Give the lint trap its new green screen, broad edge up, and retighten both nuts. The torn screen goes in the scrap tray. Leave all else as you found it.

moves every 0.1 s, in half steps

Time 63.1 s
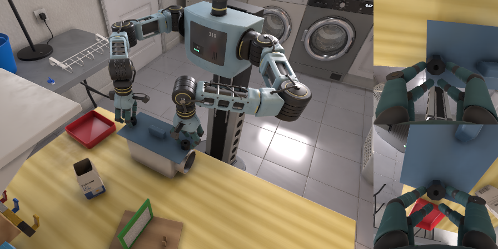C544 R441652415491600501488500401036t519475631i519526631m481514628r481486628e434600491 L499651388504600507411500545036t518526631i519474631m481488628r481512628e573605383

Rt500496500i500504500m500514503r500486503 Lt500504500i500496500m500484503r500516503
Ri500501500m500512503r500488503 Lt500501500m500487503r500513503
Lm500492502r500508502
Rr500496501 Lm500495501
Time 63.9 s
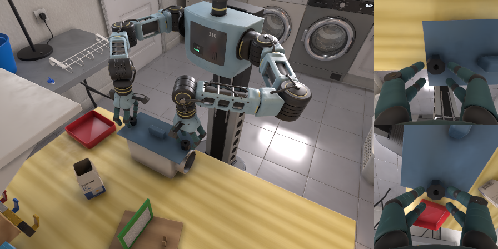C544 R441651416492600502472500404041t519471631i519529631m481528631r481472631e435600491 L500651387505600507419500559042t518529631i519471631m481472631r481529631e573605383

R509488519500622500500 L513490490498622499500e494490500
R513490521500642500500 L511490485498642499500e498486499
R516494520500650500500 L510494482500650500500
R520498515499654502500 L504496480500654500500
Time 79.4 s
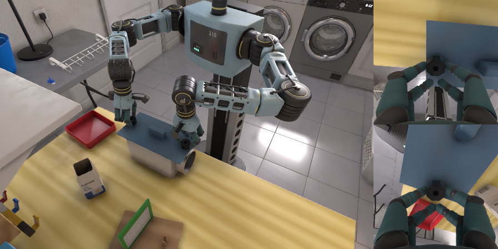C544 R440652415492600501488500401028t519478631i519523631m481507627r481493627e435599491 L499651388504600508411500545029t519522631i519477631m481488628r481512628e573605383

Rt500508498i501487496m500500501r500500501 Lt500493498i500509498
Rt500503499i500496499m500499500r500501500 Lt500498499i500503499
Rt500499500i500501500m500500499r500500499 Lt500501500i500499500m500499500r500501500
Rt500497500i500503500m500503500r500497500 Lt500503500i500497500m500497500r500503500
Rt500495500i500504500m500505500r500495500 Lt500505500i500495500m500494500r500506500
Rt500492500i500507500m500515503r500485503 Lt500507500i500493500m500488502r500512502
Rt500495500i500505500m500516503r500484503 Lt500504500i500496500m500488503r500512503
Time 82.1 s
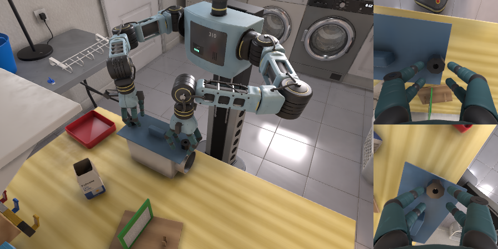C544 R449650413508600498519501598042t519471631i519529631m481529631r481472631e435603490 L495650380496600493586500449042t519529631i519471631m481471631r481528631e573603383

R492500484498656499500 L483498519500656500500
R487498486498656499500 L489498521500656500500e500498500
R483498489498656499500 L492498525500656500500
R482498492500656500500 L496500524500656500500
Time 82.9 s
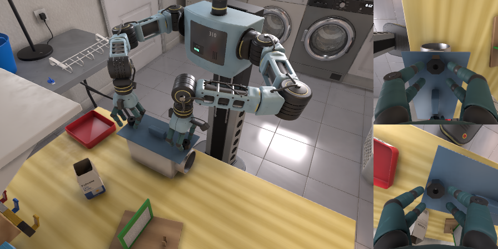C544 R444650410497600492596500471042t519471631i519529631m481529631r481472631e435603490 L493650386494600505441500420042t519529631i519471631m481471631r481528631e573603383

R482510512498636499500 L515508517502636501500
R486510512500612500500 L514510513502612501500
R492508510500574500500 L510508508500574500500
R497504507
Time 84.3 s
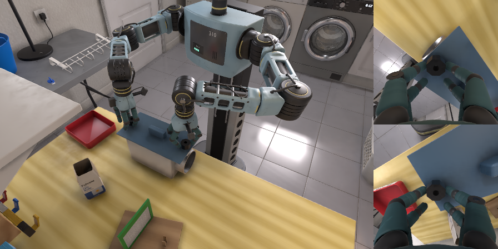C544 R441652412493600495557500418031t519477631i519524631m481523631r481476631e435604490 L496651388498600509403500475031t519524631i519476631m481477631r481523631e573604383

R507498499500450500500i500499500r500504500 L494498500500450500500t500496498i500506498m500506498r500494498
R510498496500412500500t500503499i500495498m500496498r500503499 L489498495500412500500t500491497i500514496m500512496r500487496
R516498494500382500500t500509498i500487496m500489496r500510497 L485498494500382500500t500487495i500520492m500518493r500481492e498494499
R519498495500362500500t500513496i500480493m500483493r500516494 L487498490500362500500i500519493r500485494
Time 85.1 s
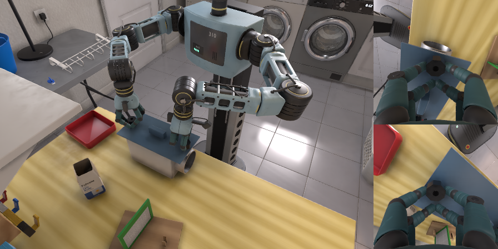C544 R446652410501600492598500519027t519479630i519522631m481505626r481493626e435604490 L493651384491600502485501401027t518521630i519478631m481493626r481506626e574604383

R520496515500350500500i500479493 L505498483498348499500t500488496i500519493m500502499r500497499e494494500
R516498518500348500500 L509498484500348500500t500490497i500517494m500501500r500499500
R513498521500348500500t500512497i500480493m500498499r500503499 L513498486500348500500t500491498i500515495m500499501r500501501
R510498524500348500500t500511497i500481494r500501500 L516498487500348500500t500492498i500514496m500498501r500502501
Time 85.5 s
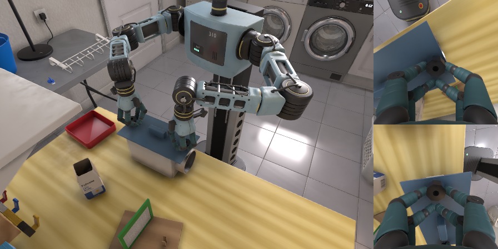C544 R449652412507600495554500584027t519479630i519522631m481505626r481492626e435604490 L494651381493600495562500421027t518521631i519478631m481493627r481507627e574603383

R504498526500348500500t500510497i500483494m500499500 L519498491500348500500i500513496m500498501r500502501
R500498526500348500500t500509497i500484495m500501500r500499500 L519498495500348500500t501493498i500512497m500497501r500503501
R495498526500350500500t500508498i500486496m500502501r500498501 L520498498500348500500i500511497m500496501r500503501e494496500
R492498525500350500500i500487496m500503501r500497501 L522498505501348498500t500494499r500503501
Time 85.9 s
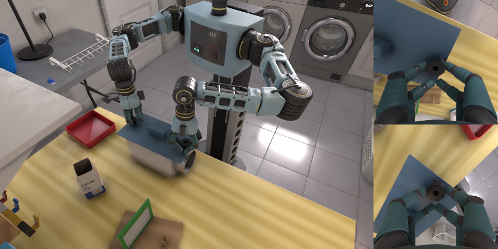C544 R449652415508600501476500597028t519478631i519522631m481507627r481491627e435603490 L497651379499600492600501491027t519522631i519478631m481490628r481510628e574604383

R488498523500350500500i500486496m500502501r500499501 L520498509501348498500t500493498m500498500
R485498520502348501500m500501500 L519498512501348498500t500491497i500514495m500502499r500498499
R482498516502348501500t500509498i500485496m500499500r500501500 L517498516498348499500i500515495m500504499r500497499
R480498511502348501500 L516498520498348499500t500490497i500516495r500496498
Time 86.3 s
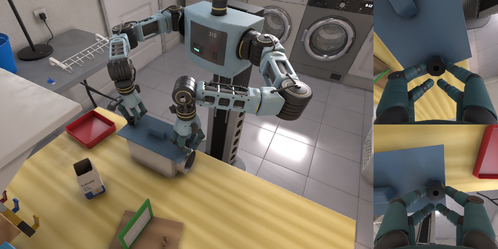C544 R447652418504600507413500550028t519478631i519522631m481508627r481490628e435602490 L500651381505600494575500566027t519522631i519478631m481490628r481509627e573604383

R479498509500348500500 L512498523500348500500t500488496i500517494m500505498r500495498e496502500
R477498503500350500500t500507498i500487496m500502500r500498500 L507498525500348500500t500489497m500503499r500497499e496504500
R478498500500350500500t500506499i500489497m500504502r500496501 L503498525500346500500i500516495m500501499r500499500e496502500
R481498494502350501500t500505499i500491498m500506502r500494502 L498498525500346500500t500490497i499515495m500499500r500501500e496504500
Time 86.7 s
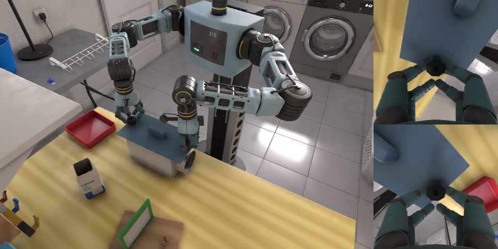C544 R444651419497600507404499472028t519478631i519523631m481509628r481489628e435601491 L502651384508600500504500600027t518522631i519478631m481492627r481507627e573604383

R482498490502348501500 L493498523501348498500t500491498i499514496r500502501e494500500
R486500487500348500500 L489498521501348498500i499513496m500498501
R489500485500352500500i500490497m500501500r500500499 L486498518500352500500
R493500486500368500500t500507498i500488496m500498499r500503499 L485498515500368500500t500492498i499513496
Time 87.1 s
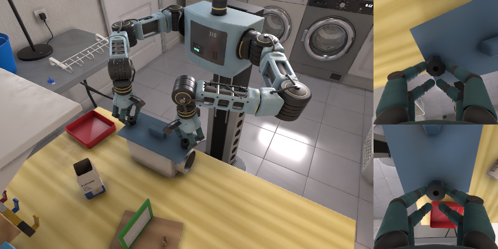C544 R441651416492600503454499411028t519478631i519523632m481513629r481485629e435600491 L500651387506600506430500571027t518522631i519478631m481491627r481508627e573605383

R497500488500392500500i500486496m500496499r500504499 L487498510500392500500i499512497m500498501r500502501
R499500493500428500500t500509497i500485495m500495498r500505498 L492498508500428500500t501493498i499511497m500497501r500503501
Lt501494498i499510497m500497501r500503501
Ri500486495m500498499r500501499 Lm500497501r500503501
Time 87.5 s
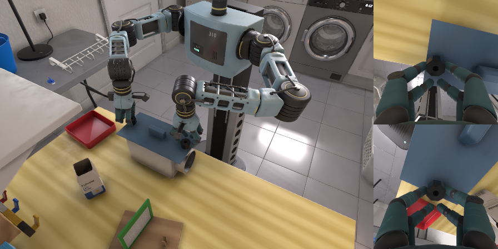C544 R440651414492600500500500400028t519478631i519522631m481509627r481490628e435599491 L498651388502600508405500531028t519522631i519478631m481489628r481511628e573605383

Rt500507498i500487496m500501500r500499500 L501498503500494500500i499511497m500499500r500501500
R501498503 Lt500491497i499515495m500504498r500497498
Rm500500501 Lt500488497i499518494m500507497r500493497
Rt500509498i500484495m500498500r500502500 Lt500487496i499519493m500508497r500492497
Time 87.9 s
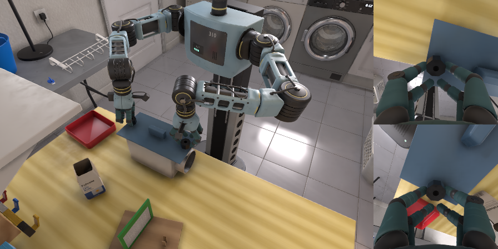C544 R440651414492600499502500400028t519478631i519522631m481509628r481489627e435599491 L498651388502600508404500529027t519522631i519478631m481490627r481509627e573605383

Rt500510497i500482494m500496498r500504499 Li499519493
Ri500483494m500497498r500503499 Lt500489497i499518494m500502500r500498500
Rt500509497i500485495m500499499r500501500 Lt500490497i499515495m500499500r500501500
Rt500508498i500486496m500502501r500498501 Lt500491498i499513496m500497501r500503501
Ri500487496m500503501r500497501 Lt500493498i499511496m500496501r500504501
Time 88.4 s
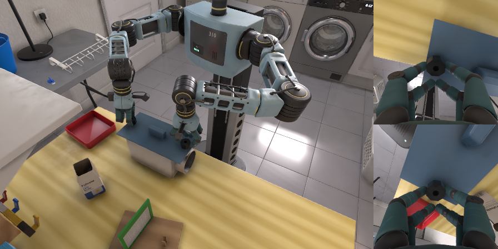C544 R440651414492600499502500400028t519478631i519522631m481507627r481491627e435599491 L498651388502600508404500529027t519522631i519478631m481491627r481508627e573605383

Rt500507498i500488496 Li499510497m500496501r500504501
Rm500502501 Li499511497
R501496503t500508498i500487496 L501496503t500490497i499515495m500502499r500498499
R501494503t500509497i500484495m500498499r500502499 L501494503t500488496i499518494m500506498r500494498
R501492503m500497499r500503499 L501492503t500487496i499519493m500508497r500493497
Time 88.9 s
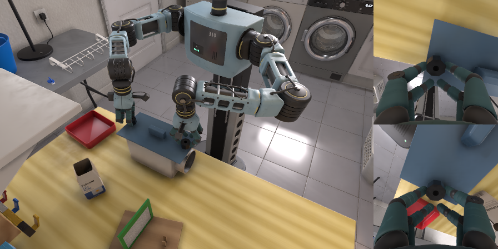C544 R440651414492600499502500400028t519478631i519522631m481509628r481489628e435599491 L498651388502600508404500529027t519522631i519478631m481491627r481509627e573605383

Rr500502499 Li499519493m500505498r500495498
Lt500489497i499517494m500501500r500498500
L500494504t500490497i499515495m500499501r500501501
Lt500491498i499514496m500497501r500502501
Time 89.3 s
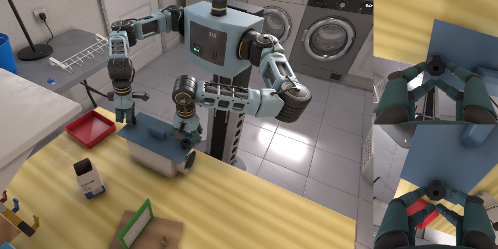C544 R440651414491600500502500400028t519478631i519522631m481507627r481491627e435599491 L498651388502600509404500529027t519522631i519478631m481493627r481507627e573605383

Ri501485496m500501501r500499501 Lt500492498i499512496m500496501r500503501
Lt500493498i499511496m500496501r500504501
Lt500494498i499510497m500496501r500505501
Rt500508498i501486495m500501500r500499500 Li499510497m500497501
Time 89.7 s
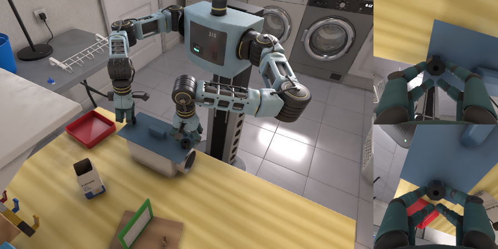C544 R440651414491600499502500400028t519478631i519523632m481508627r481490628e435599491 L498651388502600509404500529028t519522631i519478631m481488628r481511628e573605383

Rt500507499i501487496m500502501r500498501 Lt500492498i499513496m500501500r500499500
Rt500506499i501488497m500503501r500497501 Lt500489497i499517494m500506498r500494498
Ri501489497m500503501 Lt500488496i499519493m500508497r500492497
Rt500505498i501491497m500504501r500496501 Lm500506498
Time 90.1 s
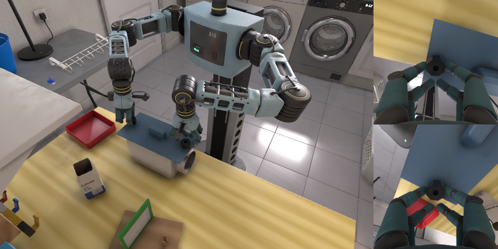C544 R440651414491600499502500400028t519478631i519523632m481510628r481488628e435599491 L498651388502600509404500529027t519522631i519478631m481492627r481508627e573605383

Rt500504499i501493498m500505502r500495502 Lt500491497i499515495m500499500r500501500
R500498504t500503499i501494498m500505501r500495501 L500496504t500493498i499512496m500496502r500504502
R500500504t500506499i501490497m500500499r500500499 L500498504t500494498i499510497m500495502r500505502
Rt500508497i501486495m500495498r500505498 L500500504m500495502
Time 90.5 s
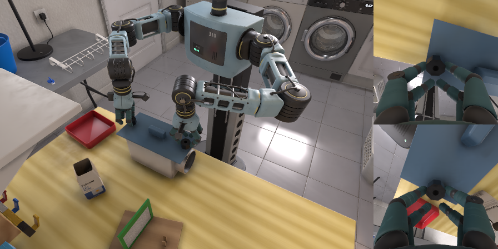C544 R440651414491600499502500400029t519478631i519523632m481514629r481484629e435599491 L498651388502600509404500529028t519522631i519478631m481490628r481510628e573605383

R502502505t500511497i501482494m500491497r500509497 Lm500498501
Ri501482493m500492497r500508497 L501500503t500492498i499514496m500502500r500498500
Ri501482494 Lt500490497i499517494m500505498r500495498
R500500504t500509497i501485495m500499500r500501500 Lt500489497m500506497r500494498
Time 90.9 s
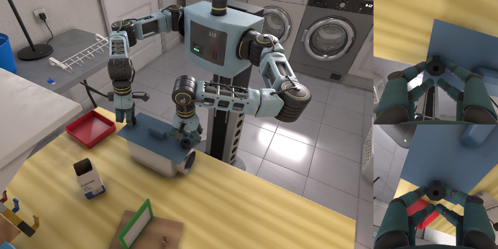C544 R440651414491600499502499400027t519479631i519522631m481506626r481492626e435599491 L498651388502600508404500529027t519522631i519478631m481490628r481509628e573605383

Rt500507498i501487496m500503502r500497502 Lt500490498i499516495m500503499r500497499
Rt500506498i501489496m500504502r500496502 Lt500492498i499514496m500499501r500501501
Ri501489497m500505502r500495502 Lt500493498i499512496m500497501r500504501
Rt500504499i501492498m500503501r500497501 Lt500495499i500508498m500497501r500503501
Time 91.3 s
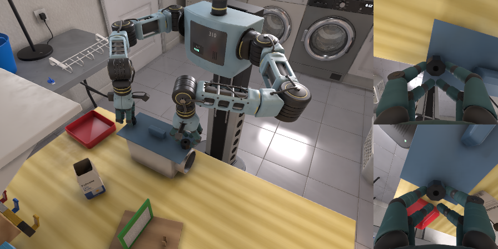C544 R440651414492600499502500400028t519478631i519523631m481510628r481488629e435599491 L498651388502600508404500529027t519522631i519478631m481491628r481509628e573606383

Rt500501500i500497500m500499500r500501500 Lt500498500i500503500m500500499r500500499
Rt500499500i500501500m500498499r500502499 Lt500501500i500499500m500501499r500499499
Rt500497500i500503500m500501499r500499499 Lt500503500i500497500m500499500r500501500
Rt500495500i500505500m500504500r500496500 Lt500505499i500495499m500496500r500504500
Rt500492500i500507499m500515502r500487502 Lt500508500i500492500m500485503r500515503
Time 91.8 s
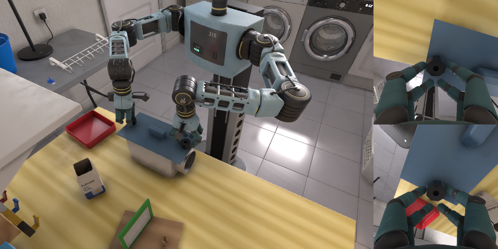C544 R440651414492600499502500400037t519474631i519527632m481512628r481486628e435599491 L498651388502600508404500529036t519526631i519474631m481488627r481511627e573606383

Rt500496500i500503499m500516502r500487502 Lt500504500i500496500m500484503r500516503
Rm500513502r500489502 L500498504t500501500m500487503r500514503
R500498504500504500500i500499500m500508501r500493501 L500498504500504500500m500492502
R501494507500526500500m500504501r500496501 L504494502500526500500r500505501
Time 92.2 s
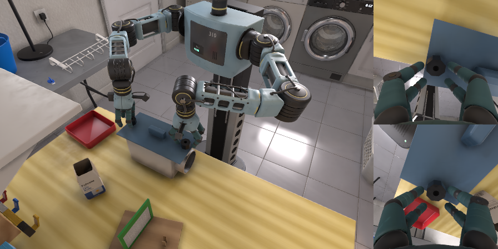C544 R440651414492600500501500400042t519471631i519529631m481527630r481474630e435599491 L498651388502600508405500530042t519529631i519471631m481473631r481526631e573606383

R502490512500554500500m500503501r500497501 L509490499500554500500
R504488517500592500500 L513488495500592500500
R509488521500622500500 L515488491500624500500m500499500e498492499
R512490523500644500500 L514490488500644500500e498492499
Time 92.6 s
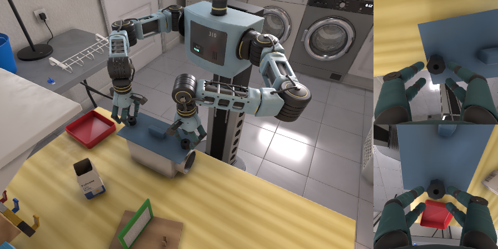C544 R441650416493600504454500411041t519471631i519529631m481529631r481472631e435599490 L500650387506600506430500571042t519529631i519471631m481472631r481528631e573605383

R515494521500652500500 L511494485499652502500e498490499
R516496518500656500500 L508496482499656502500
R521498513500658500500 L504498480500658500500
R522498509500658500500 L500498480498658499500
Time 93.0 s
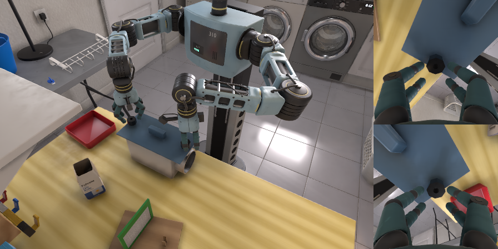C544 R444649419498600508403500474041t519471631i519529631m481529631r481471631e435599490 L501649383508600500506499600042t519529631i519471631m481472631r481528631e573604383

R524500506500658500500 L495498481498658499500
R522500500500658500500 L489498485500658500500e498492499
R521498496500658500500 L486498487500658500500
R519498491500658500500 L482498490500658500500
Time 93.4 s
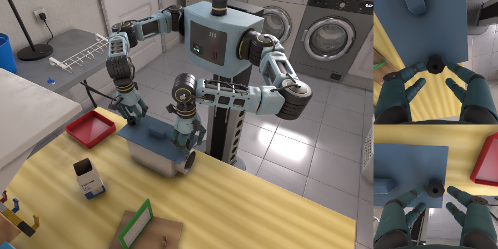C544 R447649418505600506417500555041t519471631i519529631m481529631r481471631e435601490 L500649380505600494579500562042t519529631i519471631m481472631r481528631e573603383

R516498487500658500500 L480498491499658502500
R513500484500658500500 L477500497499658502500
R508500482500658500500 L478500501499658502500
R504500480500660500500 L477498508497660501500e500498500
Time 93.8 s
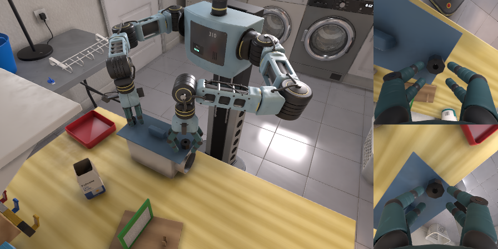C544 R449650415508600501487500599041t519471631i519529631m481529631r481471631e435602490 L496649379498600493598500482042t519529631i519471631m481472631r481528631e573603383

R500498480500660500500e503508497 L479498513497660501500e500496500
R494498482500658500500 L482498516497658501500e500496500
R489500485498658499500 L485498520500658500500e494496500
R484502487498658499500 L488502523500658500500
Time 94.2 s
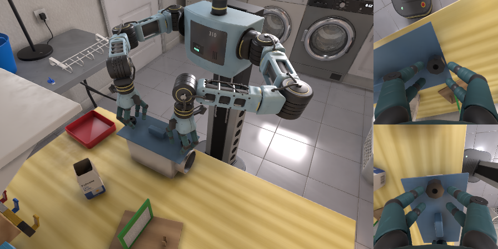C544 R448650411506600494566500575041t519471631i519529631m481529631r481471631e435602490 L493649382493600496551500414042t519529631i519471631m481472631r481528631e574603383

R482506490500654500500 L492506525500654500500
R481508494500638500500 L497510523499636502500
R486510498500612500500 L500510520499612502500
R491508501499574502500 L501506513499574502500
